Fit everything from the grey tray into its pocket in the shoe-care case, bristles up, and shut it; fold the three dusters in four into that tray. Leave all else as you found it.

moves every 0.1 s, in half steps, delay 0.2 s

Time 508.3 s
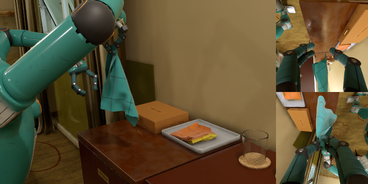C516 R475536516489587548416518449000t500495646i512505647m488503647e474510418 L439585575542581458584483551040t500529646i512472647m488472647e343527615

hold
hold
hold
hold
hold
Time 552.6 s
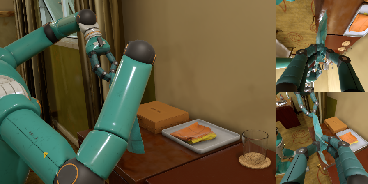C516 R488558475485547587599501516000t500498645i512506647m488502647e465581379 L468560518530584456585497552000t500508646i512497646m488496648e402524599

R474504548501494501500 L468504548507500507500
R475504549500494500500 L471504548508500506500
R475506549500492500500 L469502549508500506500
R474506548503492500500 L471502548508500506500
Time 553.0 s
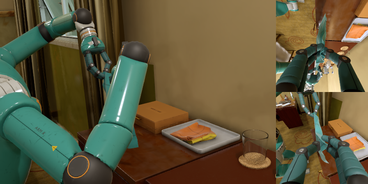C516 R483559486480546587598500522000t500498645i512506647m488502647e469579382 L461561529527588460585497552000t500508646i512497646m488496648e395523604

R474504548503492500500 L471502548508500506500
R475504549501492501500 L469504546508500506500
R475504549501492501500 L469502549508500506500e463494513
R472506549501492501500 L471502548508500506500e462496515
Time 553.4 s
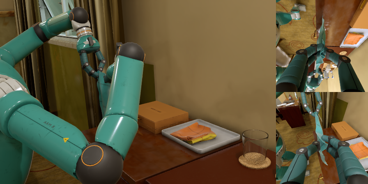C516 R477560496475545586596500528000t500498645i512506647m488503647e474577387 L454561539523591466586497552000t500508646i512497646m488496648e387524608

R472504549503492500500 L471502548508500506500e463498513
R474504548503494500500 L471502548508500506500e464498512
R475506549501494501500 L469504549507500507500e466500511
R475504549501492501500 L469502546508500506500
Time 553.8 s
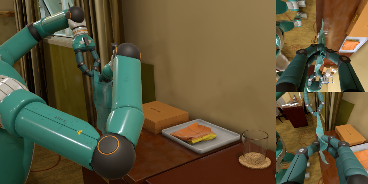C516 R472561506470544585594500533000t500498645i512506647m488503647e480576395 L448562549520593471586498552000t500508646i512497646m488496648e379523611

R475506549501492501500 L469506549508498506500
R474504548501492499500 L471502548508498506500
R474506548501492499500 L469502549508500506500
R475504549501492501500 L469502546508500506500
